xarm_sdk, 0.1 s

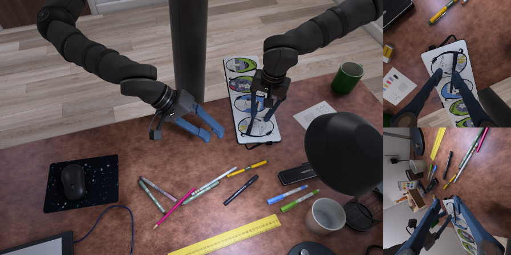R 549 152 140, 2 72 -70, -10 -69 -72, 36. L 396 298 61, 1 0 -100, -28 -96 0, 26. Camera 979 165 772, -57 -9 -82, -15 99 -1
right.set_servo_cartesian([548.9, 151.6, 139.9, -134.2, 3.5, -4.7])
right.set_gripper_position(247)
left.set_servo_cartesian([396.3, 297.7, 60.7, -180.0, -0.3, -16.5])
left.set_gripper_position(178)

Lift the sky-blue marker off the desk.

right.set_servo_cartesian([551.8, 159.2, 139.1, -135.7, 3.6, -9.8])
left.set_servo_cartesian([457.7, 321.1, 62.7, -180.0, -0.3, -27.5])
left.set_gripper_position(109)
